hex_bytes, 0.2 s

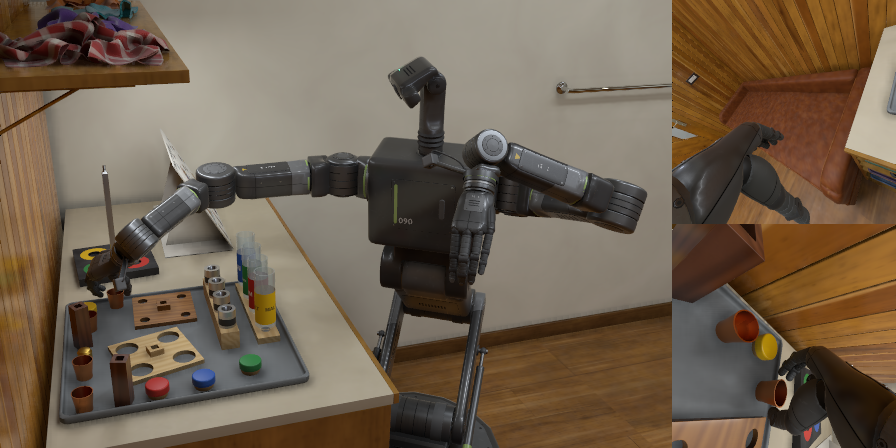R -517 795 1502, 5 86 50, -100 0 9, 47, tips 15 16 124, 24 79 125, 6 79 125, -10 40 66, -22 39 60. L 245 576 1217, 0 100 0, 30 0 95, 96, tips 15 12 123, 21 -106 124, 4 -106 125, -13 -107 122, -28 -104 102. Base. Camera 1665, 1 38 93, 100 -1 0

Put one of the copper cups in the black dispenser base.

82A7F884A8008008007A880080080080080D80880080D808800800800800800800800800800800800800000800800800800800800800800800800800800800800800800800800
